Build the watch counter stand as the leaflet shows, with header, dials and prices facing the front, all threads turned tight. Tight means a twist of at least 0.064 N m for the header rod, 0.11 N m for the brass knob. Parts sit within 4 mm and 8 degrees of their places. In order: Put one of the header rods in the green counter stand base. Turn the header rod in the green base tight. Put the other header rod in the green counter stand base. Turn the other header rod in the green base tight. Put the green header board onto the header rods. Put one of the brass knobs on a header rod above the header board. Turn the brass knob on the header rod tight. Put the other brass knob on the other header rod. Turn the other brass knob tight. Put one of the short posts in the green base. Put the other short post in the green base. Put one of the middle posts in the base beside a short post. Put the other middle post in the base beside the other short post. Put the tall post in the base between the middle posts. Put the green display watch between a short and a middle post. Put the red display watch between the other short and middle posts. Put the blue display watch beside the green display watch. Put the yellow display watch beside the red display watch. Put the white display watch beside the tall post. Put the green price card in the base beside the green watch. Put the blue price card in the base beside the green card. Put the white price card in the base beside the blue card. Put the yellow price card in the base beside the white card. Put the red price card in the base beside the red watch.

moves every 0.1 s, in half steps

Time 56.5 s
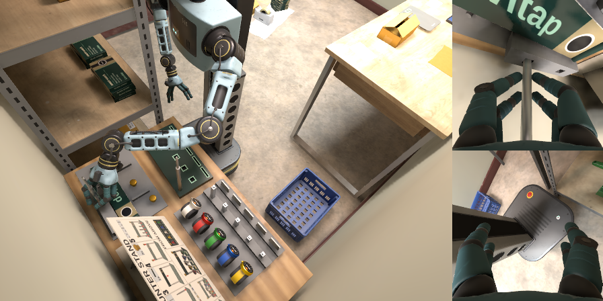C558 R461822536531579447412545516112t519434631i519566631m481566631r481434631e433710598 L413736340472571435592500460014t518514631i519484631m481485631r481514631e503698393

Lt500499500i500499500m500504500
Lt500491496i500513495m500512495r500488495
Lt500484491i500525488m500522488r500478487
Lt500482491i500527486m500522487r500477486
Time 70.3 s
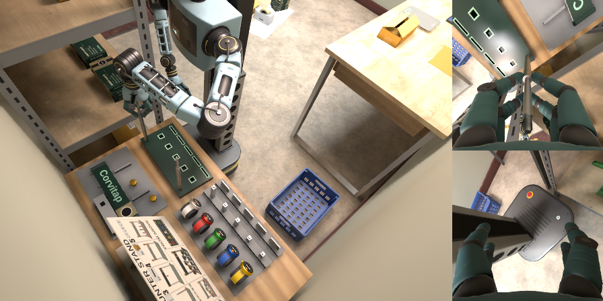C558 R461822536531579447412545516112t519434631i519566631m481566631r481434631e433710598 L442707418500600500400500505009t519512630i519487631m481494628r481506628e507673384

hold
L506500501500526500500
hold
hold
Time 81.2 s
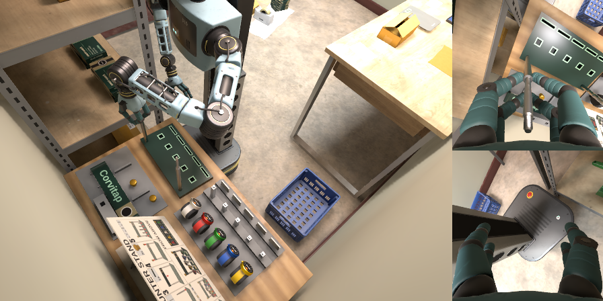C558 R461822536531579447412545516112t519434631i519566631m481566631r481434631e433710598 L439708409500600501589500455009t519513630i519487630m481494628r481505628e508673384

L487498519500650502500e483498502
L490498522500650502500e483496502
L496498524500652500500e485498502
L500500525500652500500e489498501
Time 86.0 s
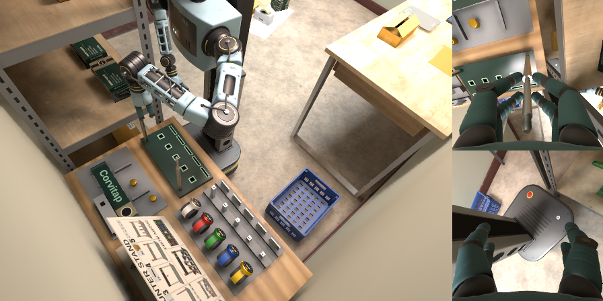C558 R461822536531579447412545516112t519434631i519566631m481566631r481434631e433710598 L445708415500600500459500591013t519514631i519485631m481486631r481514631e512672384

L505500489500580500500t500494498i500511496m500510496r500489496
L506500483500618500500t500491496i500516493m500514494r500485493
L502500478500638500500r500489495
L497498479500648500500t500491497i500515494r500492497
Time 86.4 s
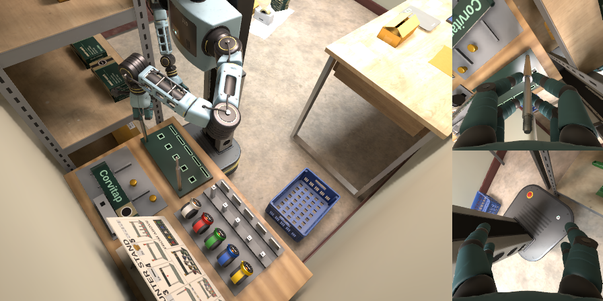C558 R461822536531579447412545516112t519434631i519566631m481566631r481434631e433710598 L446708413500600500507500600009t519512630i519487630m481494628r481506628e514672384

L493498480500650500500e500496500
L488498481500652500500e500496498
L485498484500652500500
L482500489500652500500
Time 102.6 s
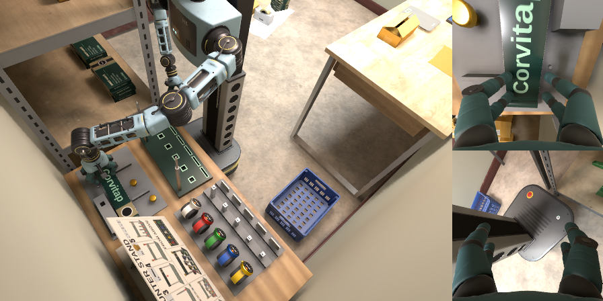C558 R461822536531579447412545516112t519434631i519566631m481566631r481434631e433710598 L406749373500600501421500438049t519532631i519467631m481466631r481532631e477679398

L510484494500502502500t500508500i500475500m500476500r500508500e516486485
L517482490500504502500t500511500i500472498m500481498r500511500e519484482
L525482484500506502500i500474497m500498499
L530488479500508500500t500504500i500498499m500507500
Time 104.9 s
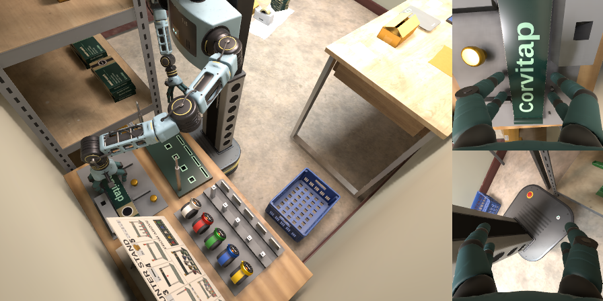C558 R461822536531579447412545516112t519434631i519566631m481566631r481434631e433710598 L415751366500600500416500445070t519543631i519457631m481457631r481543631e485678393

hold
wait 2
L502500500
hold
Lt500489500i500512500m500512500r500488500
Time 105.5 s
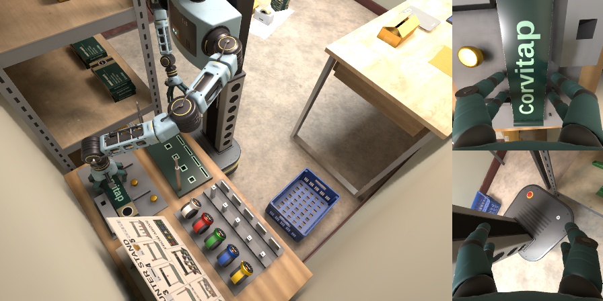C558 R461822536531579447412545516112t519434631i519566631m481566631r481434631e433710598 L415752367500600500416500445070t519543631i519457631m481457631r481543631e485679393

Lt500493500i500511500m500510500r500490500
Lt500484498i500525496m500525496r500475496
L502502500t500476494i500537489m500536489r500463489
Lt500474493i500539487m500537488r500460487
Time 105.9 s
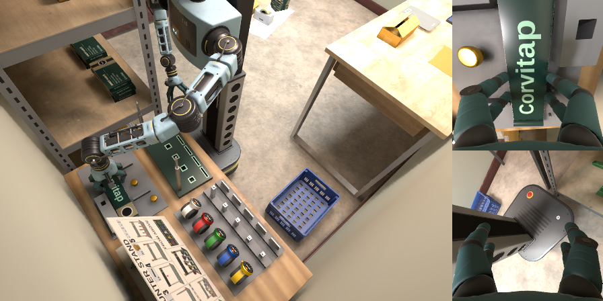C558 R461822536531579447412545516112t519434631i519566631m481566631r481434631e433710598 L415752366500600500416500445053t519534630i519465631m481466631r481535631e484679393

hold
Lt500476494m500536488r500463488
Lt500477494i500536488m500534489r500464488
Lt500478495i500536489m500533490r500465489
Li500535489r500466490
L504498501t500479495m500532490
L504486501r500467490
L504466501i500534490m500532491
L502428500
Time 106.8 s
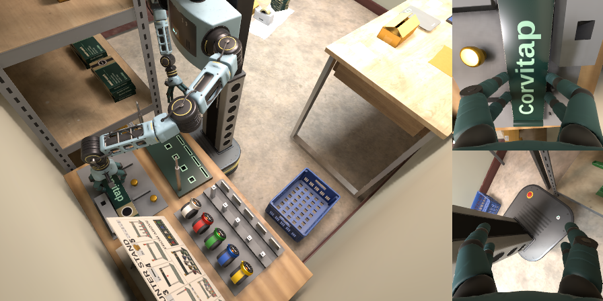C558 R461822536531579447412545516112t519434631i519566631m481566631r481434631e433710598 L415751366500600500416500445054t519534630i519465631m481466631r481535631e485678393

L503394503
L512368509e524442479
L523360516e537436476
L538366528e552440474
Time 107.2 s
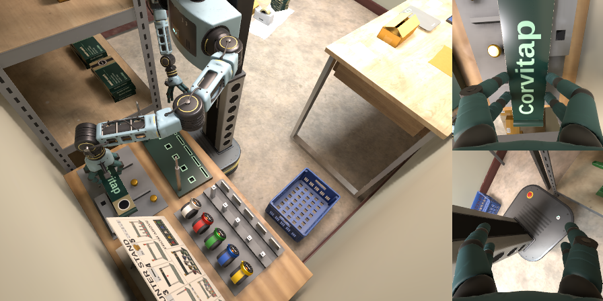C558 R461821536531579447412545516112t519434631i519566631m481566631r481434631e434710598 L416732367500600499416499445054t519534630i519465631m481466631r481535631e490670390

L550382538e560452476
L550410538e554464481
L544438532
L530466522
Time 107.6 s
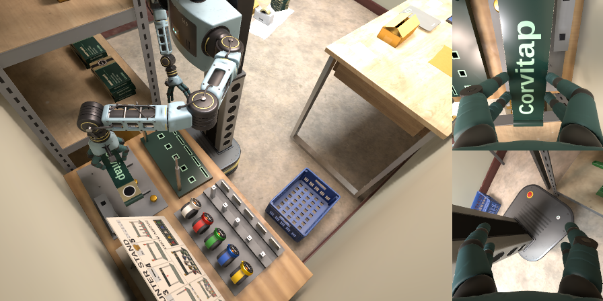C558 R461822536531579447412545516112t519434631i519566631m481566631r481434631e433710598 L423716373499600499416499445054t519534630i519465631m481466631r481535631e499663386

hold
hold
hold
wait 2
R502498500
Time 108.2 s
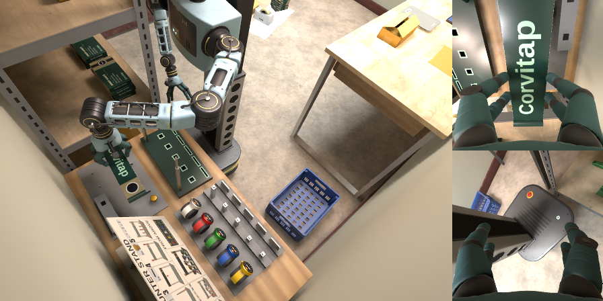C558 R461822536531579447412545516112t519434631i519566631m481566631r481434631e433710598 L425715374500600500416500445054t519534630i519465631m481466631r481535631e501663385

R502492500e498494500 L502500500e498494501
R500486500e498486500 Le498490500
R500480500e500480498 Le498486500
R500476502e500474498 Le498484500
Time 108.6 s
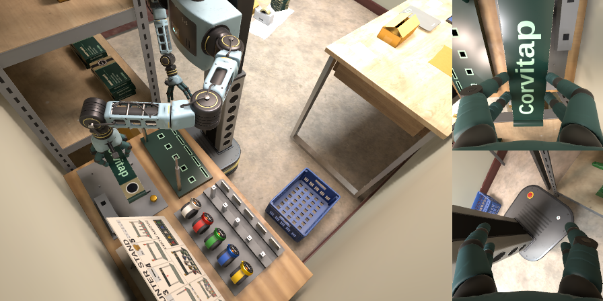C558 R461820536531579447412545516112t519434631i519566631m481566631r481434631e433709598 L425715374500600500416500445054t519534630i519465631m481466631r481535631e501662385

R501470502e500468498 Le498480500
R502464500e500464500 Le498476500
R502458500e500458500 Le498474500
R500452500e500454500 Le498470501
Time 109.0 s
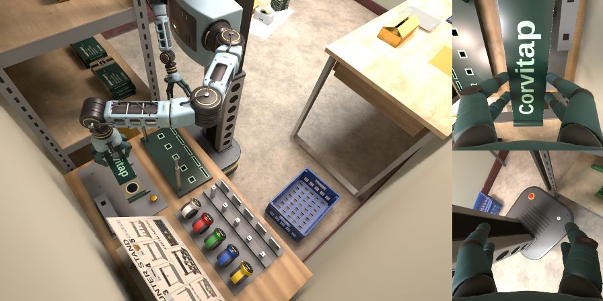C558 R461814536531579447412545516112t519434631i519566631m481566631r481434631e433703598 L425715374500600500416500445054t519534630i519465631m481466631r481535631e501658385

R500448500e500448500 L501500502e498468501
R500446500e500446500 Le496466501
R502444500e498444500 Le496466501
R502442500e498442500 Le495466503
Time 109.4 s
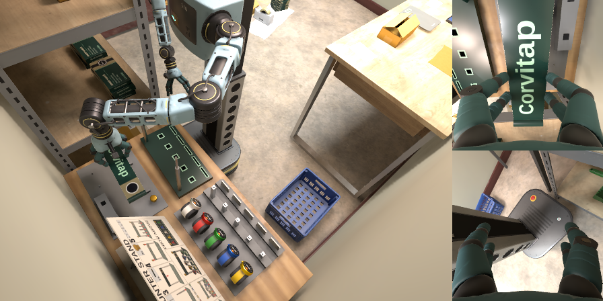C558 R461806535531579447412545516112t519434631i519566631m481566631r481434631e433695598 L425715374500600500416500445054t519534630i519465631m481466631r481535631e500653386

R501440502e498440500 Le495464503
R501440502e498440500 Le493462502
R501440502e498440500 Le493462504
R500442500e500442500 Le493464504
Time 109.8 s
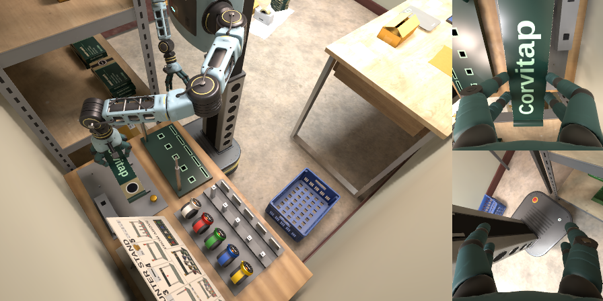C558 R461796536531579447412545516112t519434631i519566631m481566631r481434631e432685598 L425715374500600500416500445054t519534630i519465631m481466631r481535631e499647386

R500444500e500444500 Le493464504
R502446500e502446500 Le490466506
R502450500e502448499 L502496500e490466506
R501454502e502452499 Le490470506
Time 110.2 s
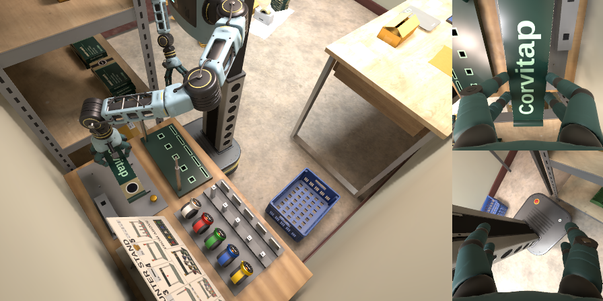C558 R461787536531579447412545516112t519434631i519566631m481566631r481434631e433676598 L425715374500600500416500445054t519534630i519465631m481466631r481535631e498641387

R501458502e500458498 Le492474506
R502462500e500464500 Le493478504
R502468500e500470500 Le495482505
R500474500e500476500 L502496500
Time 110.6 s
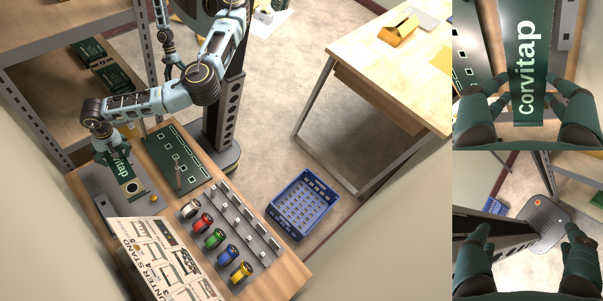C558 R461782536531579447412545516112t519434631i519566631m481566631r481434631e433670598 L425715374500600500416500445054t519534630i519465631m481466631r481535631e497638388

R500482500e498482500
R502488500e498488500
hold
hold
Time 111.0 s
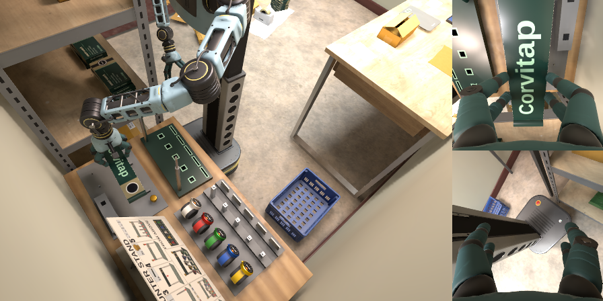C558 R461779535531579447412545516112t519434631i519566631m481566631r481434631e433668598 L425715374500600500416500445054t519534630i519465631m481466631r481535631e497636388

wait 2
L501496502
B500501500
L500498506 B500502500
L499498506 B500503500
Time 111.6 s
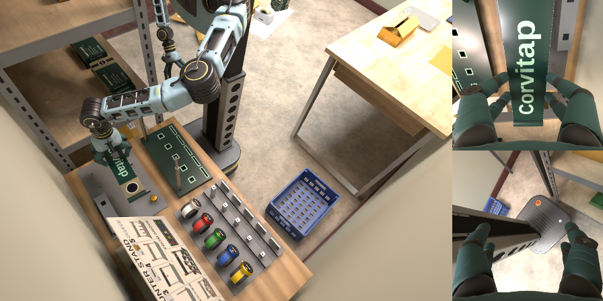C558 R461779535531579447412545516112t519434631i519566631m481566631r481434631e433668598 L425715374500600500416500445054t519534630i519465631m481466631r481535631e497636388

L498498508 B500504500
L495498511 B500505500
L495498513 B500506500
L492498515 B500507500
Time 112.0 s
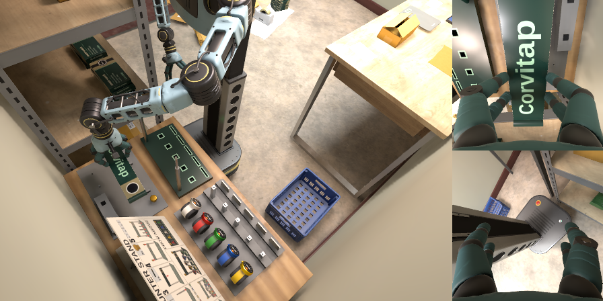C558 R462779534531579447412545516112t519434631i519566631m481566631r481434631e434668596 L425715374500600500416500445054t519534630i519465631m481466631r481535631e497636386

L492498516 B500508500
L491498518 B501508500
L491498520 B501509500
L488498524 B501510500
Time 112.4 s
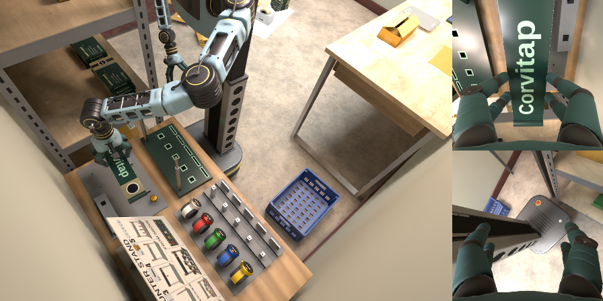C558 R464779531531579447412545516112t519434631i519566631m481566631r481434631e436668593 L425715373500600500416500445054t519534630i519465631m481466631r481535631e498637384

L485498525 B500511500
L485498527 B500512500
L485498527 B500513500
L484498529 B501514499
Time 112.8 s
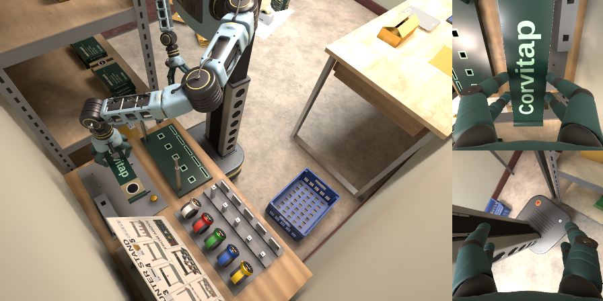C558 R467779527531579447412545516112t519434631i519566631m481566631r481434631e439667589 L425715373500600500416500445054t519534630i519465631m481466631r481535631e498637381

L482498531 B501514499
L481498532 B501514500
L481498534 B500515500
L480498536 B500516500
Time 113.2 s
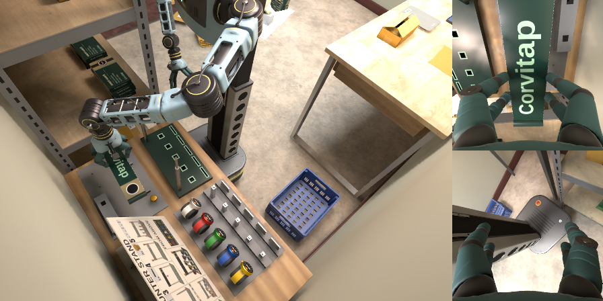C558 R470779521531579447412545516112t519434631i519566631m481566631r481434631e442668584 L425715373500600500416500445054t519534630i519465631m481466631r481535631e499637377

L480498536 B500516500
L480498536 B501516500
L478498538 B501517500
L476498537 B501518500
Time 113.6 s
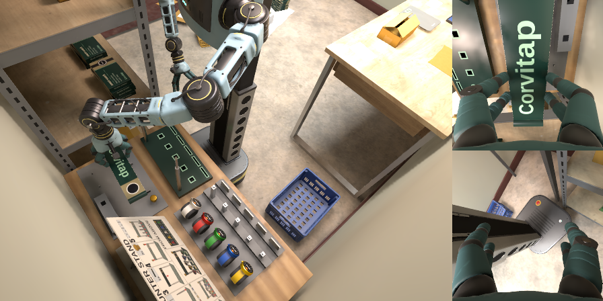C558 R473779517530579447412545516112t519434631i519566631m481566631r481434631e446668578 L426714373500600500416500445054t519534630i519465631m481466631r481535631e499638373

L476498537e469494515 B501518500
L478498538e471496515 B501517500
L478498540 B500517500
L477498542 B500518500
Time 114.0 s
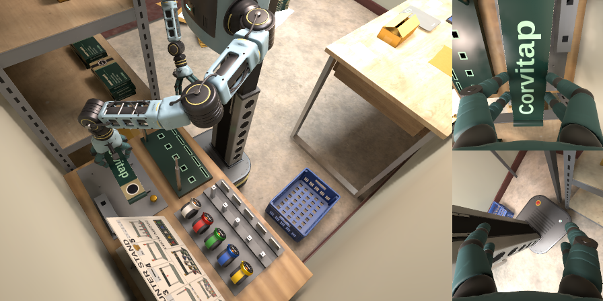C558 R478779509531579447412545516112t519434631i519566631m481566631r481434631e450668572 L425715373500600500416500445054t519534630i519465631m481466631r481535631e499638369

L477498542 B501518499
L478498540 B501518499
L476500537 B501518500
L478498540 B501518500
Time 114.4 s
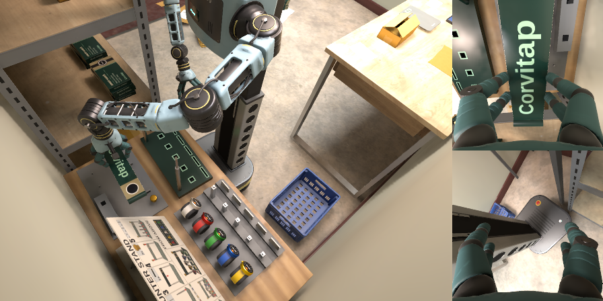C558 R482779503530579447412545516112t519434631i519566631m481566631r481434631e454668566 L425715373500600500416500445054t519534630i519465631m481466631r481535631e499638366

L480498540 B501517500
L478498540 B500517500
L478498540 B500517500
L478496538 B501517500
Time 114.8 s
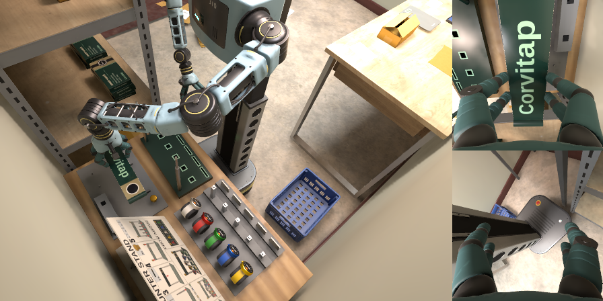C558 R486779497530579447412545516112t519434631i519566631m481566631r481434631e458668560 L425715373500600500416500445054t519534630i519465631m481466631r481535631e499639363

L480498536 B501516500
L480498532 B501516500
L481498532 B500515500
L481498532 B500515500
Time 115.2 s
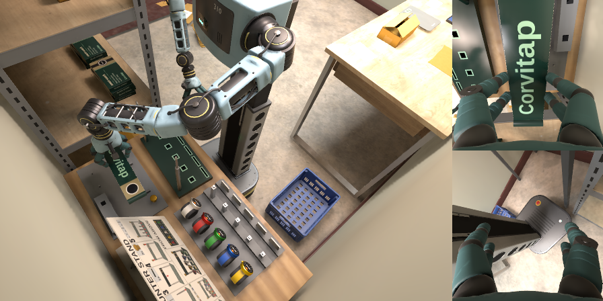C558 R489779491530579447412545516112t519434631i519566631m481566631r481434631e462668554 L425715373500600500416500445054t519534630i519465631m481466631r481535631e498640361

L483498533 B500514500
L484498531 B501513499
L484498529 B501512500
L485500527500498500500 B501512500
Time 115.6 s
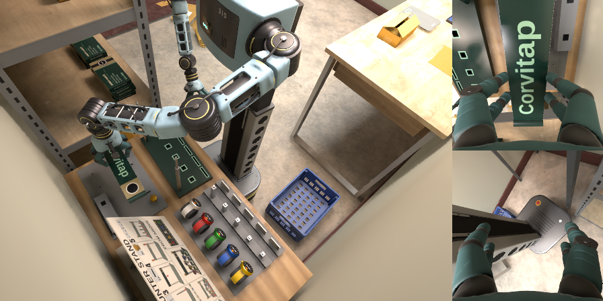C558 R493779487530579447412545516112t519434631i519566631m481566631r481434631e465668550 L425714373500600500416500445054t519534630i519465631m481466631r481535631e498640360

L485500525 B500511500
L488498524e484496521 B500510499
L490496522e482494520 B500510500
L491496520 B501509500
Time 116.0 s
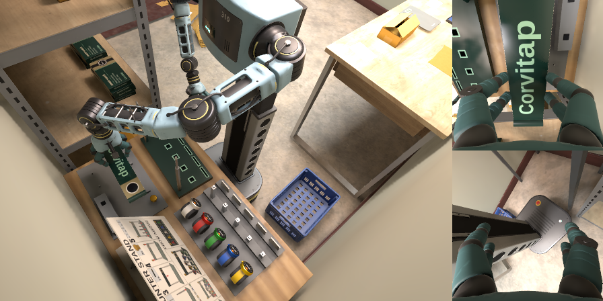C558 R495779483530579447412545516112t519434631i519566631m481566631r481434631e467667546 L425715374500600500417500445054t519534630i519465631m481466631r481535631e498640360

L492498516 B500508500
L492500515 B500506500
L494498515 B500506500
L495498513 B501505500
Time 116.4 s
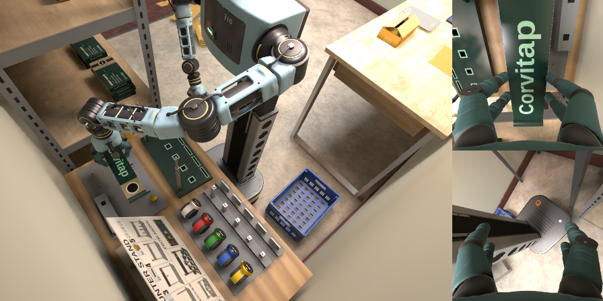C558 R497779481530579447412545517112t519434631i519566631m481566631r481434631e469667543 L425715374500600500417500445054t519534630i519465631m481466631r481535631e498640360

L498498510 B500504500
L499498506 B500503500
hold
L501498504
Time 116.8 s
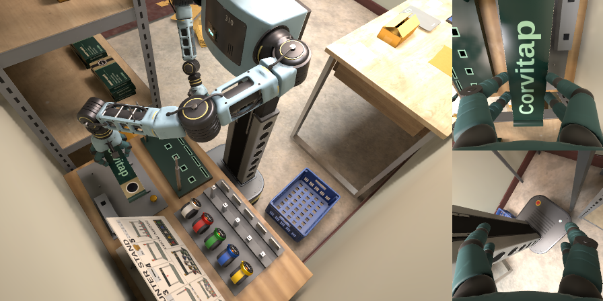C558 R497779479530579447412545517112t519434631i519566631m481566631r481434631e470667542 L425715374500600500417500445054t519534630i519465631m481466631r481535631e498640360

hold
hold
hold
hold
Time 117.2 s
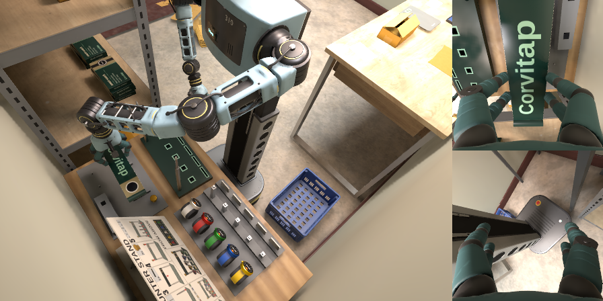C558 R497779480530579447412545516112t519434631i519566631m481566631r481434631e470667542 L425715375500600500417500445054t519534630i519465631m481466631r481535631e498640360

L507490498497490503500
L509478496494478509500
L514460495489456520500
L518442492486436530500
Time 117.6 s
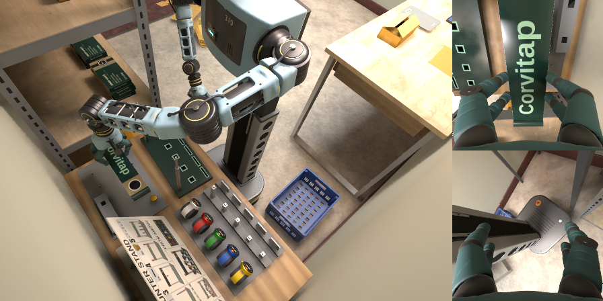C558 R497779480530579447412545516112t519434631i519566631m481566631r481434631e470667542 L425712374496600497423495437054t519534630i519465631m481466631r481535631e499639357

L523430491486420540500
L527422490488412547500
L527420490493408552500
L525420492498408555500e545470454
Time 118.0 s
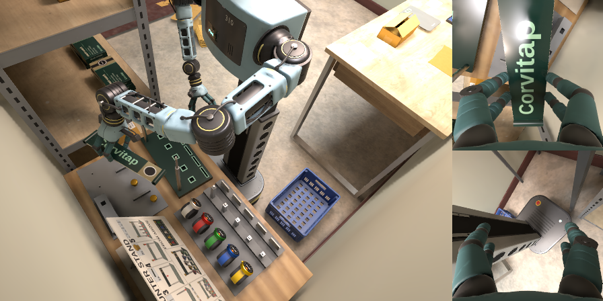C558 R497779479530579447412545516112t519434631i519566631m481566631r481434631e470667542 L428701372477596483462475411054t519534630i519465631m481466631r481535631e507634346

L525420492504410559500
L523420491507412562500t500480496i500534489r500467491
L525422492512416565500
L523422489516420568500
